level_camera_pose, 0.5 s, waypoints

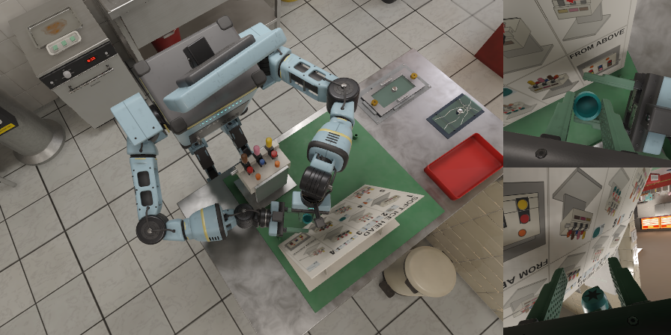R 119 1042 220, 99 0 -10, 10 0 99, 52. L 120 993 221, -2 97 -26, -100 0 10, 31. Base. Camera 1180, -6 93 38, 100 6 0
R530761305599500490510500599052 L530748305498597474400500510031 B500500500

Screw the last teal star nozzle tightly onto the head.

L530750305497596473401500510000
